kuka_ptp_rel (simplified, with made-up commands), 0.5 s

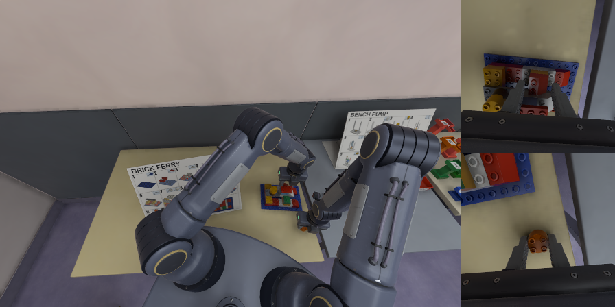R joints -13 60 -24 124 -24 -1 12, 340 -205 20, 0 0 -100, 20 -98 0, 30. L joints -34 73 -5 75 -18 44 63, 482 -88 78, -1 0 -100, 30 -95 -1, 41. Torso joints 582. Base. Camera 43 25 827, 55 21 -81, 35 -94 0

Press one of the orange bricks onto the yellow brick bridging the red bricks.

R: PTP_REL {A1 -5.52, A2 -14.92, A3 2.45, A4 2.36, A5 0.89, A6 14.18, A7 -0.32}
R: GRIP(20.9)
L: PTP_REL {A1 6.77, A2 -3.37, A3 -1.04, A4 -6.15, A5 1.34, A6 7.01, A7 -4.75}
L: GRIP(45.9)
